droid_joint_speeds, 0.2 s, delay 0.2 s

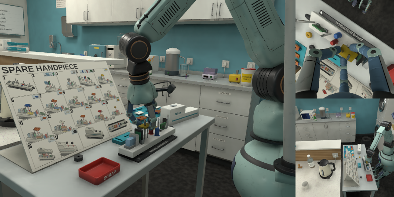R joints -40 18 116 -23 54 -34, 318 196 86, 0 -31 -95, 0 95 -31, 26, tips 0 -18 145, 21 9 146, -21 9 146. Torso joints 278. Base. Camera -75 800 327, 53 -82 -22, -83 -55 4

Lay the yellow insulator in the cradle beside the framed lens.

[0.01, 0.05, 0.02, -0.02, -0.06, 0.03, 0.92, 0.000, 0.000, 0.000, 0.000, 0.000, 0.000, 0.000, 0.000, 0.000, 0.000, 0.000, 0.000, 0.00]
